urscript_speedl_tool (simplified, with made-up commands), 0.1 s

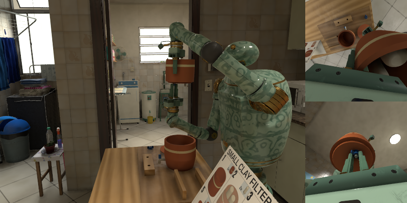R 122 133 1222, 4 -100 -1, -86 -3 -51, 17. L 122 46 1139, -3 100 -3, 41 4 91, 10. Base. Camera 540, 0 18 98, 100 2 0

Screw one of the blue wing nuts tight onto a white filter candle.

right: speedl(in_tool([0.003, 0.001, -0.028, 0.00, 0.00, 0.00]), a=5)
right: rq_move(255)
left: speedl(in_tool([0.000, 0.000, 0.000, 0.00, 0.00, 0.00]), a=5)
left: rq_move(255)
set_base([0.000, 0.000, 0.00])
